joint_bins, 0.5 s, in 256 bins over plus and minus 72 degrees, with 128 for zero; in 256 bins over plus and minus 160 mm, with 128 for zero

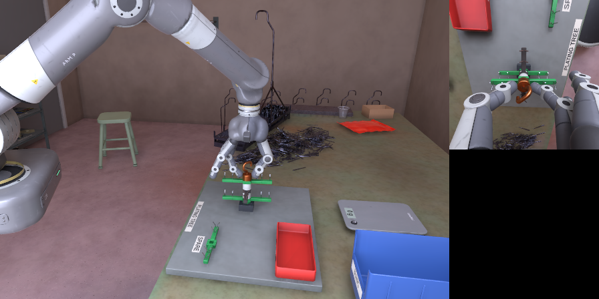R joints 2 44 24 85 -38 65 -148, 668 150 144, 0 0 -100, -92 38 0, 25, tips 0 -26 176, 30 97 176, 0 22 178, -30 97 176. Torso joints 673. Base. Camera 384 -762 574, 22 91 -36, 97 -23 1

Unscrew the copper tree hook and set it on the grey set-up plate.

128 128 128 128 128 128 125 67 128 123 128 128 146 117 128 134 128 128 146 117 128 128 128 128
